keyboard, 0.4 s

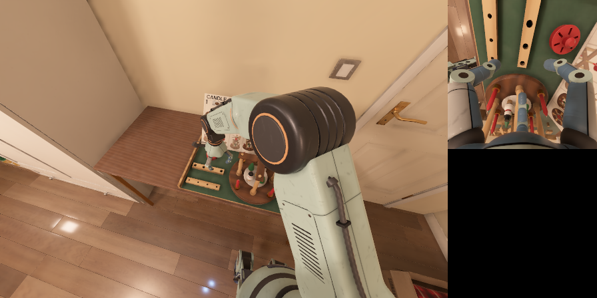R -33 616 383, 1 100 0, 57 0 82, 82, tips 0 -49 147, 42 24 146, -42 24 146. Base. Camera 743, 0 81 59, 100 0 0

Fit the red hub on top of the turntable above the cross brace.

> a29 f26 w87 q9
